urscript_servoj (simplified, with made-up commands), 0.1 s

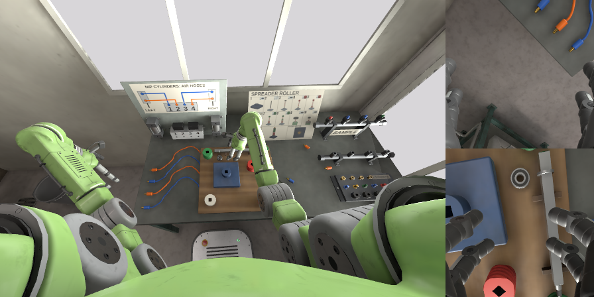R joints -6 4 33 67 58 -123 61, 536 -83 106, 4 26 -96, 99 -16 0, 67, tips 18 -45 146, 18 38 147, -18 38 147, -18 -38 147. L joints 42 -13 75 51 122 150 119, 406 471 222, 4 -5 -100, -75 -66 0, 126, tips 18 74 147, 18 -74 147, -18 -74 147, -18 74 147. Torso joints 808. Base. Camera 102 -3 840, 53 -4 -85, -7 -100 0
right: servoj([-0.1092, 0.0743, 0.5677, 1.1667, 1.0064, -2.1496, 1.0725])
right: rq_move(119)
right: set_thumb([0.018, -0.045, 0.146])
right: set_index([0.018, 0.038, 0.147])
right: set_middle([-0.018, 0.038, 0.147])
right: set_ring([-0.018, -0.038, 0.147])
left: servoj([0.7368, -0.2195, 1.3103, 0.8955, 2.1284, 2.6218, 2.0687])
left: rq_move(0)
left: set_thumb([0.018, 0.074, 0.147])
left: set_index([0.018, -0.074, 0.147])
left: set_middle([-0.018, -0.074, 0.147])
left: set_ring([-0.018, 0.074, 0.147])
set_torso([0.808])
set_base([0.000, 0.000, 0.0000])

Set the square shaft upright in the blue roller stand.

right: servoj([-0.1387, 0.2571, 0.4746, 1.0174, 0.8500, -2.1184, 0.9893])
right: rq_move(142)
right: set_thumb([0.018, -0.036, 0.146])
right: set_index([0.018, 0.033, 0.147])
right: set_middle([-0.018, 0.033, 0.147])
right: set_ring([-0.018, -0.033, 0.147])
left: servoj([0.7371, -0.2186, 1.3100, 0.8939, 2.1281, 2.6223, 2.0682])
